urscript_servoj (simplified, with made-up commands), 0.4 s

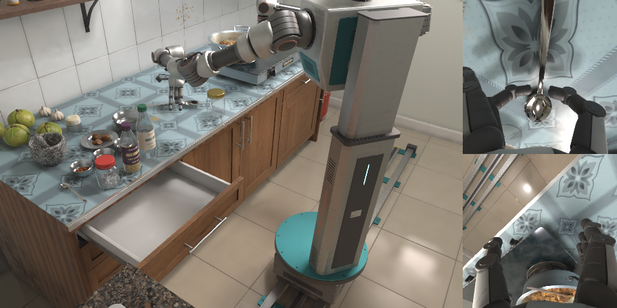R joints 76 -9 -74 60 69 -98 -24, 644 91 976, 0 0 -100, 0 100 0, 126, tips 0 -75 145, 23 74 147, 0 74 147, -23 74 147. L joints 43 46 -33 52 -125 85 -28, 601 532 787, 0 0 -100, 95 -32 0, 24, tips 0 22 129, 23 -102 130, 0 -20 131, -23 -102 130. Torso joints 732. Base. Camera -1071 812 1608, 79 -26 -56, -31 -95 1
right: servoj([1.3332, -0.1603, -1.2983, 1.0527, 1.2102, -1.7152, -0.4155])
right: rq_move(0)
right: set_thumb([0.000, -0.075, 0.145])
right: set_index([0.023, 0.074, 0.147])
right: set_middle([0.000, 0.074, 0.147])
right: set_ring([-0.023, 0.074, 0.147])
left: servoj([0.7429, 0.8085, -0.5681, 0.9033, -2.1880, 1.4795, -0.4803])
left: rq_move(207)
left: set_thumb([0.000, 0.022, 0.129])
left: set_index([0.023, -0.102, 0.130])
left: set_middle([0.000, -0.020, 0.131])
left: set_ring([-0.023, -0.102, 0.130])
set_torso([0.732])
set_base([0.000, 0.000, 0.0000])

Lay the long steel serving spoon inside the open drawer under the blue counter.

left: servoj([0.7369, 0.7947, -0.5727, 0.8743, -2.1930, 1.4496, -0.4912])
left: rq_move(209)
left: set_index([0.023, -0.103, 0.129])
left: set_middle([0.000, -0.019, 0.131])
left: set_ring([-0.023, -0.103, 0.129])
set_base([0.000, 0.000, -0.0001])
